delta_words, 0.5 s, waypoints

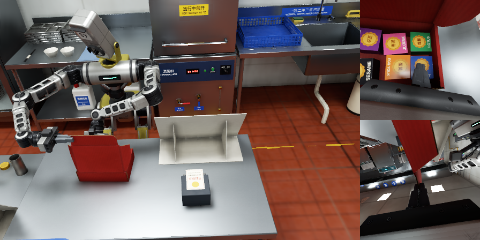R -504 812 943, 100 0 -5, 5 0 100, 2. L -475 1015 1041, -17 81 -56, -96 -1 27, 0. Base. Camera 1867, -3 61 79, 100 5 0

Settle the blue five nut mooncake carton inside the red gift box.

R near 2 tipaway 0 close 2 L right 6 down 7 near 1 tipaway 1 tipright 1 B500500500
